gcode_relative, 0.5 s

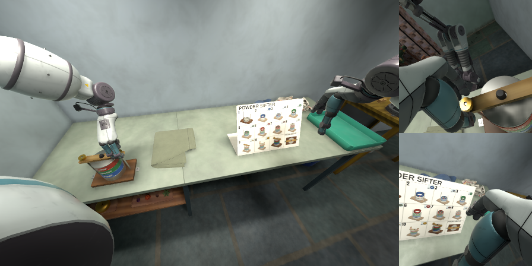R 751 -225 340, 0 0 -100, 100 0 0, 119, tips 21 -14 152, 30 130 154, 6 130 155. L 367 540 179, 1 0 -100, 68 73 0, 37, tips 21 -29 153, 30 -87 154, 6 -87 154. Base. Head 25 45. Camera 177 35 671, 65 30 -70, 42 -91 0

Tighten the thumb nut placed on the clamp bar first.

T2 G91 G1 X-1.3 Y-2.1 Z0.2 A-0.6 B0.4 C46.1 S37.5
